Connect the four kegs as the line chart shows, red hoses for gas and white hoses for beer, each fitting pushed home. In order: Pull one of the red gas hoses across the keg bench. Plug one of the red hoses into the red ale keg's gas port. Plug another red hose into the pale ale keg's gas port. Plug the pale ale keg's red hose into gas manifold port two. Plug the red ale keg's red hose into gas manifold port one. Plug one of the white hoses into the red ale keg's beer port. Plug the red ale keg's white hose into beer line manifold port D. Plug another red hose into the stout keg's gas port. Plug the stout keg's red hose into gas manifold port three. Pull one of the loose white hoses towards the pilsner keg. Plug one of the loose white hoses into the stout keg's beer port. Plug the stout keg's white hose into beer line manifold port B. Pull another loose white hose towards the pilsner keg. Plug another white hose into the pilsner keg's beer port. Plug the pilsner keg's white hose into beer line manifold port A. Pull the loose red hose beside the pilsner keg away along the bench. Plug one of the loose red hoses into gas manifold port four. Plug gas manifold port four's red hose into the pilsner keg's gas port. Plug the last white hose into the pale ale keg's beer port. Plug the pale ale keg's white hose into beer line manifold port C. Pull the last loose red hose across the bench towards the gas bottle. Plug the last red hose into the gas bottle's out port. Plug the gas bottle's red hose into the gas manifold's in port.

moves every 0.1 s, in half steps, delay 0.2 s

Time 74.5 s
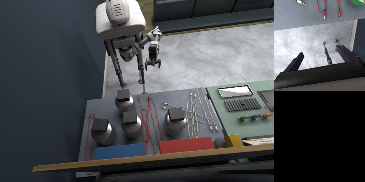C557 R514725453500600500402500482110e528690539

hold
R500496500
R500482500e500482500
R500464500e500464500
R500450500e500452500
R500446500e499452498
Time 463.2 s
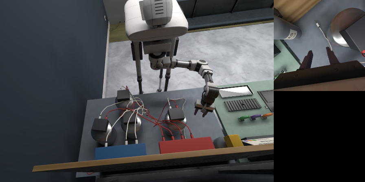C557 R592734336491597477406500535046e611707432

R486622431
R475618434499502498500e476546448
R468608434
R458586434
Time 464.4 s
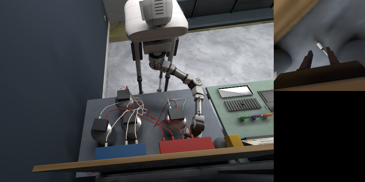C557 R578777305491597479408500539046e599724406

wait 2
R496520498500494500500
R493540498500488500500e493514498
R492554496503488500500e490516493
R495550494502492499500
R495542494
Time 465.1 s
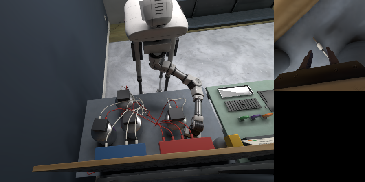C557 R578782305492597479406500534046e598726406

R496532495
R498520497
hold
R502502499500500500460
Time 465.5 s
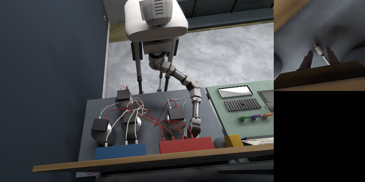C557 R577790303493598479405500532046e596729405

R502502499500500500460
R500502500500500500460
R500502500500500500460
R500502500500500500471
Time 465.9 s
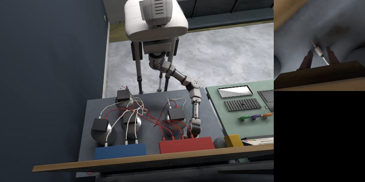C557 R577790303493598479405500532037e596729405

hold
hold
R500502500
hold
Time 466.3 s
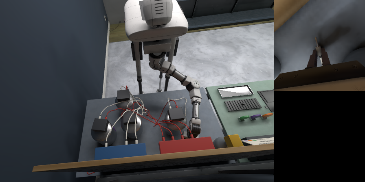C557 R577790303493598479405500532015e596729405

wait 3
R516488508500504500500
R534470519500510500500
R550440537498510501500
R553418550497506502500e539466558
R551400564496500501500e543460570
R544390572496494501500e539460576
